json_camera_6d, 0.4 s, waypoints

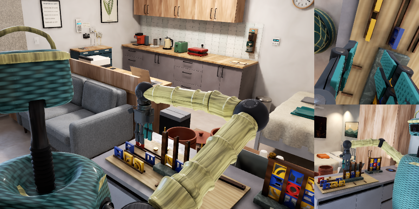R -63 157 1283, -4 94 35, 68 -23 70, 40. Base. Camera 821, 4 -93 -36
{"arm": {"position": [-0.063, 0.157, 1.283], "rotation": [-0.734, -0.263, 0.626, 0.678, -0.234, 0.697], "gripper": 0.040}, "base": [0.000, 0.000, 0.000]}

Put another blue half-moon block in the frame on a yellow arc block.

{"arm": {"position": [-0.171, 0.163, 1.385], "rotation": [-0.728, -0.273, 0.628, 0.684, -0.239, 0.689], "gripper": 0.040}, "base": [0.000, 0.000, 0.000]}
